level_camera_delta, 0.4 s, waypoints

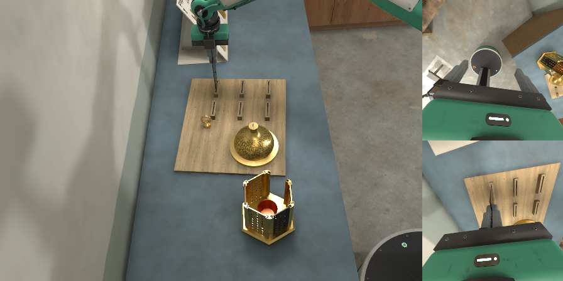R -81 863 970, 0 100 0, 100 0 -8, 2. L 302 626 90, 0 100 0, -65 0 76, 110. Base. Camera 1026, -8 80 59, 99 10 0

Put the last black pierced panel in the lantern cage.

R522434444500480501498 L500500500500500500500 B500500500
